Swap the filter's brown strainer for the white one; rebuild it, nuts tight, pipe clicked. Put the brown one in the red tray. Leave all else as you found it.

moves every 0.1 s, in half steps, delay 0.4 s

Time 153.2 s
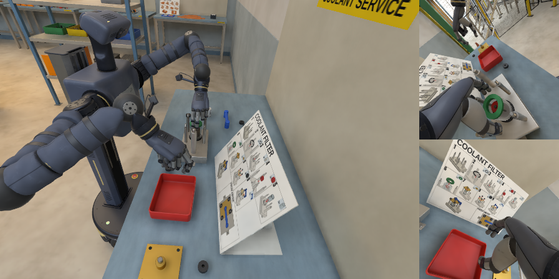C538 R480613362500600500598500480052t515514624i524580625m506581625r490540566l479539559e395596321 L492630446500600501503499600075t514498625i523409626m506409625r490459566l479461559e480565546

Lt500496500i500503500m500505500
Lt500496500m500505500
Lt500496500i500503500m500505500
Lt500496500i500503500m500505500
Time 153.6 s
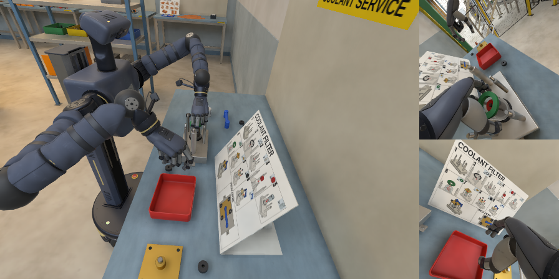C538 R480613363500600500598500479052t515514624i524580625m506581625r490540566l479539559e397595321 L492634446500600500503500600069t515495625i523411626m506413625r490459566l479461559e481567546

Lt500496500i500503500m500505500
Lt500496500i500503500m500505500
Lt500501500i501504500m501500500
hold
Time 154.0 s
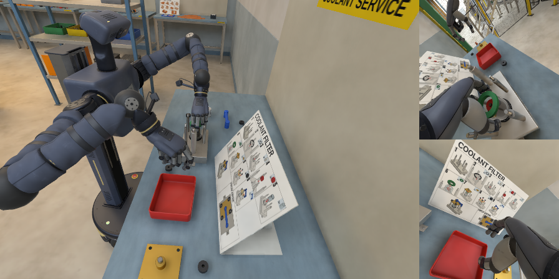C538 R480613363500600500598500479052t515514624i524580625m506581625r490540566l479539559e397595321 L492635446500600500503500600059t515491625i523414626m506419625r490459566l479461559e481567546

Li500504500m500499500
Li500505500
Li500506500
Lt500496500i500502500m500502500
